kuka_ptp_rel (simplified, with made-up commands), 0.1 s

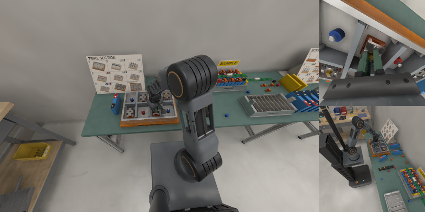R joints -23 25 119 0 37 167, 419 151 93, -1 0 -100, -59 81 0, 12. Torso joints 522. Base. Head -5 56. Camera 11 161 718, 56 -5 -83, -9 -100 0

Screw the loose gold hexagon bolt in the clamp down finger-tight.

GRIP(21.8)
